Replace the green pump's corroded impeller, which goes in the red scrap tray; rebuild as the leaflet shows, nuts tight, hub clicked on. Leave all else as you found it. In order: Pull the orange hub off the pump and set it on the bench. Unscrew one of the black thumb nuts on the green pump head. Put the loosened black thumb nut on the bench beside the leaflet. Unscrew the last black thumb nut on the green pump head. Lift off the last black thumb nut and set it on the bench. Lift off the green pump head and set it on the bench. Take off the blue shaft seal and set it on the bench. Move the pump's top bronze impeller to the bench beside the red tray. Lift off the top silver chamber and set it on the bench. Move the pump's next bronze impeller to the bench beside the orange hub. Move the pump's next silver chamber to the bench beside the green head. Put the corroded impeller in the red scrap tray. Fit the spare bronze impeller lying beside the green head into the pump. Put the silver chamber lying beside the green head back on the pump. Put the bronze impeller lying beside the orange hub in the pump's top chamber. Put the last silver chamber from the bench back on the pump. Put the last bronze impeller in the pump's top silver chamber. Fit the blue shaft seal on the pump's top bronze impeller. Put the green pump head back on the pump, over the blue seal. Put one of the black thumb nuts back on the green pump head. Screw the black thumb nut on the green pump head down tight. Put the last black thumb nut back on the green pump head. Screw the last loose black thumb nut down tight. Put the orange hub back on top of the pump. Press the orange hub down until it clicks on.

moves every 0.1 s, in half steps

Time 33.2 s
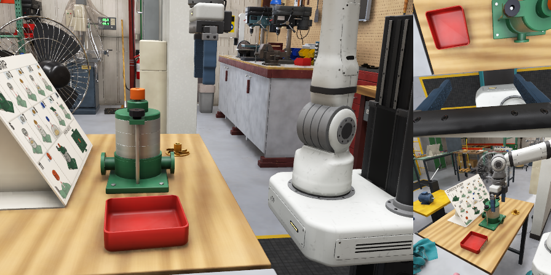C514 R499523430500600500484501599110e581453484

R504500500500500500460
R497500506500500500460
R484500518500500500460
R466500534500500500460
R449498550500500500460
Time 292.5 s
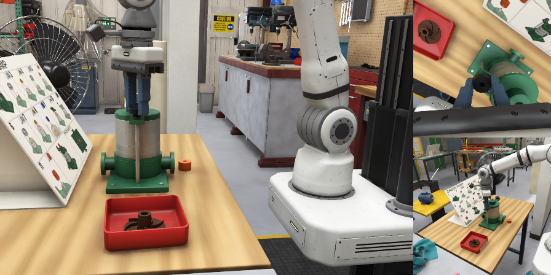C514 R466542443500600500434500575030e556456474

R502506502500612500500
R502506502500612500500
R502506502500612500500
R502506502500612500500
R502506502500612500500
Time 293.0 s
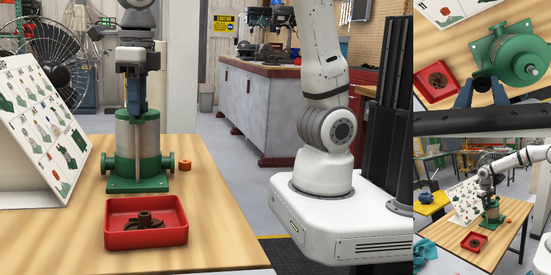C514 R466542442500600500523500597030e556456474

R502506502500612502500
R502506502500612502500
R502506502500612502500
R502506504500612500500
R502506504500612500500
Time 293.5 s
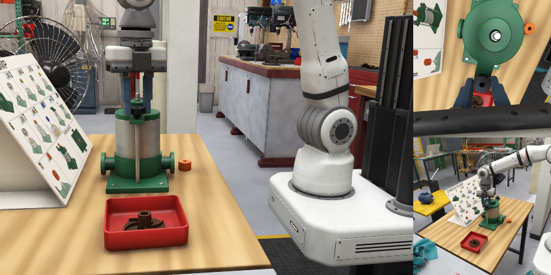C514 R466542442500600500593500538030e556456474

R502506504500612502500
R502506504500612502500
R502506504500612502500
R502506504500612500500
R504506504500612500500
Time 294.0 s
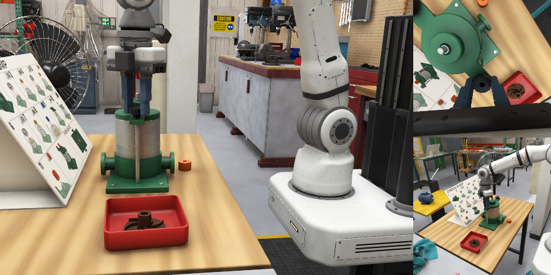C514 R466542442501600500584499446030e556456474

R504506504500604502500
R504506504500570500500
hold
hold
R504506504502502500500
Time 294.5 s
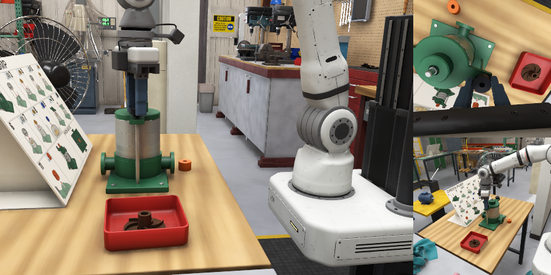C514 R466542442500600500557500418030e556456474

hold
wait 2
R504504504500500500510
R504500504500492500508
R504500504502454500500
R504500502502412500500
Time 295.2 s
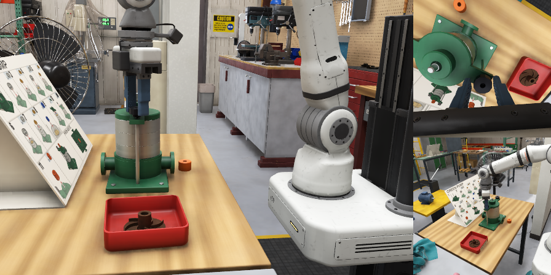C514 R466542443500600500571500430038e556456474

R504500500500386500500
R502500500500382500500
R502500502500380500500
R502500500500380500500
R504502500500380500500
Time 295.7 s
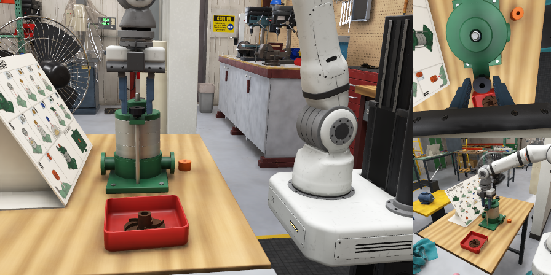C514 R466542443500600500597500524038e556456474

R504500500500382500500
R504500500500380500500
R502500500500380500500
R502502502500380500500
R502502502500382500500
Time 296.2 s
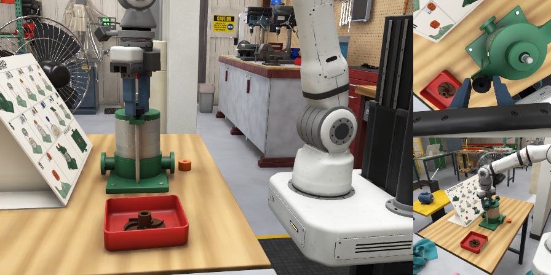C514 R466542443500600500529500596038e556456474

R502500500500382500500
R504500500502380500500
R504500500502380500500
R504500500500380500500
R502500500500382500500
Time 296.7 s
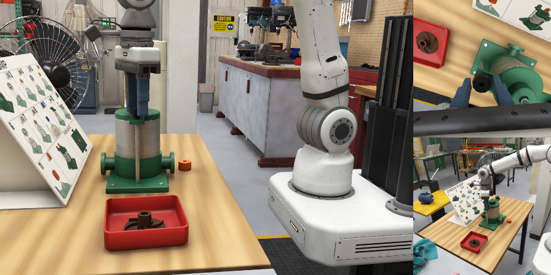C514 R466542443500600500433500574038e556456474

R502502502500380500500
R502502500500380500500
R502500500500380500500
R504500500500382500500
R504500502500382500500
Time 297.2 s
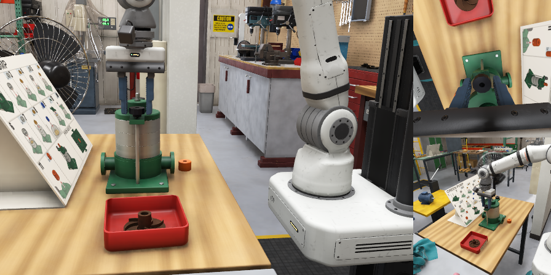C514 R466542443500600500402500481038e556456474

R504500502500380500500
R502500500500380500500
R502500500500380500500
R502502500500382500500
R504500502500382500500
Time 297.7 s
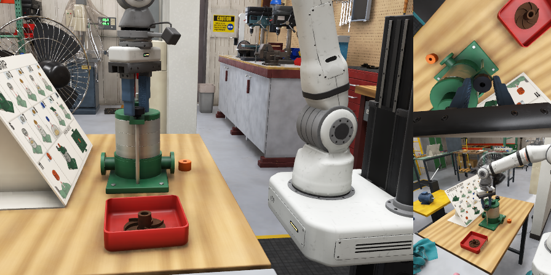C514 R466542443501600500465500406038e556456474

R504500500500388500500
R504500500500426500500
R502502500500468500500
hold
R502500502500500502462
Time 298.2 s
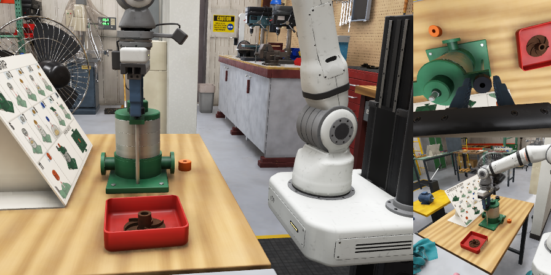C514 R466542443501600500508500400038e556456474

hold
hold
R504500502
R504500502500508500500
R504500502500546500500
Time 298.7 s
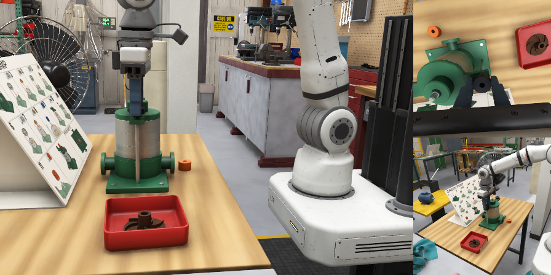C514 R466542443500600500504500400030e556456474

R504500502500588500500
R504500502500614500500
R504500502500620500500
R504500502500620500500
R504500502500620500500
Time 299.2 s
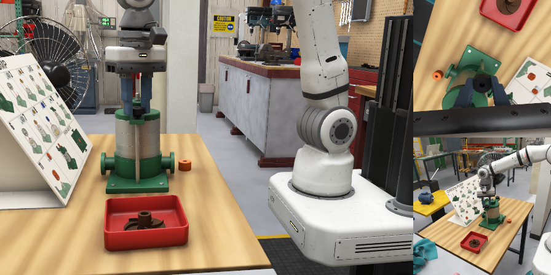C514 R466542443500600500420500440030e556456474

R504500502500620500500
R504500502500620502500
R504500502500620502500
R502500502500618502500
R502500502500618502500
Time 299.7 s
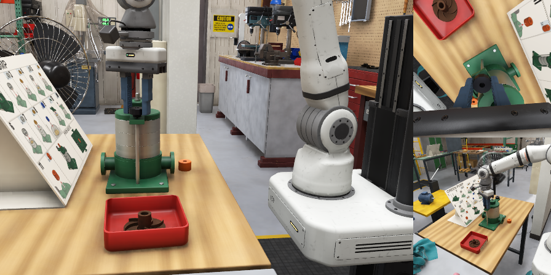C514 R466542443500600500407500538030e556456474

R502500502500620502500
R502500502500620502500
R502500502500620502500
R502500502500620502500
R502500502500620502500
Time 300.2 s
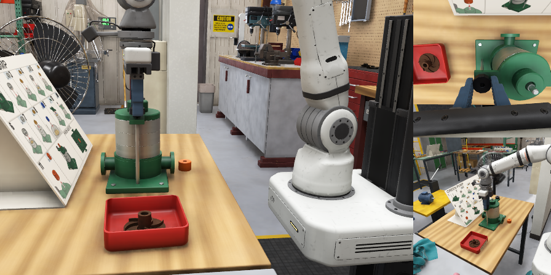C514 R466542443500600500475501597030e556456474

R502500502500620502500
R502500502502620502500
R502500502502620502500
R502500502500618500500
R502500502500618500500
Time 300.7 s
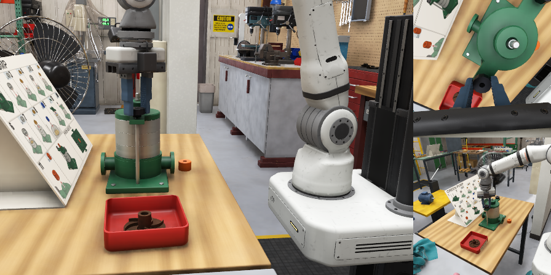C514 R466542442500600500577500564030e556456474

R502500502500620500500
R502500502500620500500
R502500502500620500500
R502500502500620500500
R502500502500620500500
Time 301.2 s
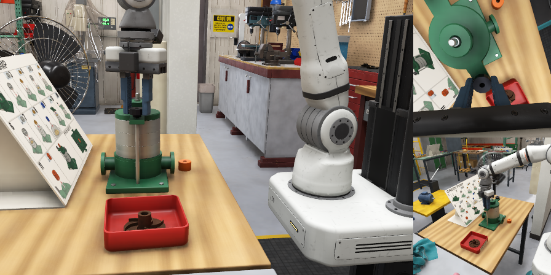C514 R466542442500600500594500467030e556456474

R504500502500620500500
R504500502500612500500
R504500502500574500500
hold
hold
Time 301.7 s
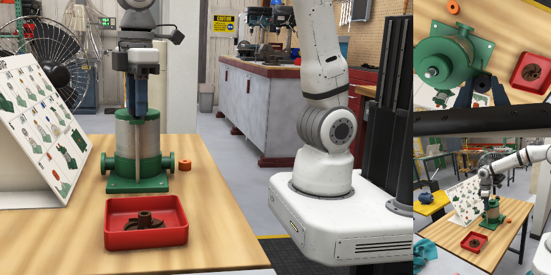C514 R466542442500600500556500417030e556456474

hold
R504500502500500500510
R504500502500500500508
hold
hold
R502500500500474500500
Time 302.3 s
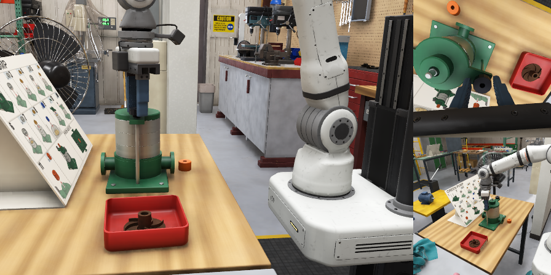C514 R466542443500600500556500417038e556456474

R502500500500430500500
R502500500500396500500
R504502502500382500500
R504500502500382500500
R502500500500382500500
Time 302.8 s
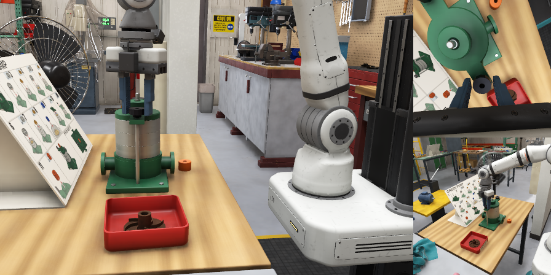C514 R466542443500600500599500483038e556456474

R502500500500380500500
R502502500500380500500
R504500502500380500500
R504500500500380500500
R504500500500380500500
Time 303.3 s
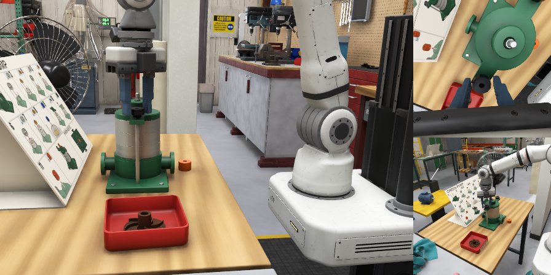C514 R466542443500600500572500569038e556456474

R502500500500382500500
R502500502500382500500
R502500502500380500500
R504502500500380500500
R504500500500380500500
